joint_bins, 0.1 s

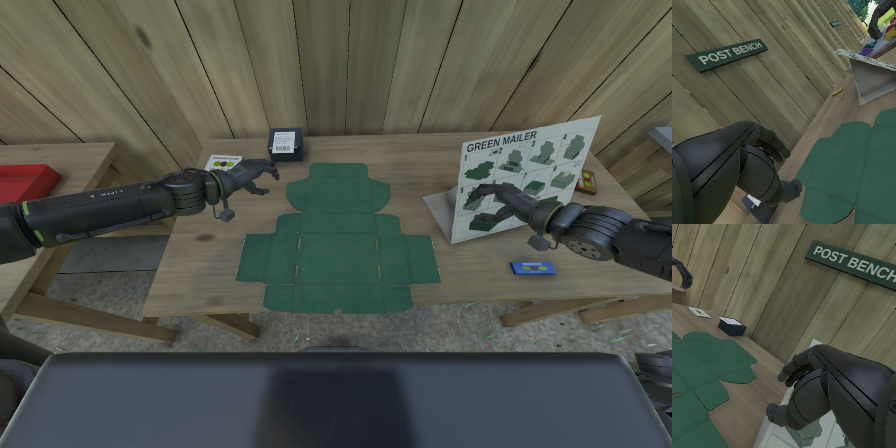R joints 16 97 -49 119 52 5 43, 445 -329 1021, 29 37 -88, 88 25 39, 30, tips 13 20 104, 18 62 105, 3 64 105, -10 67 102, -23 69 92. L joints 75 65 -103 110 -4 -6 83, 535 170 1006, 34 -35 -87, -67 55 -49, 30, tips 13 -20 104, 18 -62 105, 3 -64 105, -10 -67 102, -23 -69 92. Torso joints 817. Base. Head 0 58. Camera 122 -1 1472, 53 0 -85, 0 -100 0

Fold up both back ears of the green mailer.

133 112 125 118 107 135 135 126 128 128 128 128 128 128 128 128 128 128 128 128 128 128 128 103 122 153 111 128 151 112 126 128 128 128 128 128 128 128 128 128 128 128 128 128 128 128 128 128 128 128 128 128
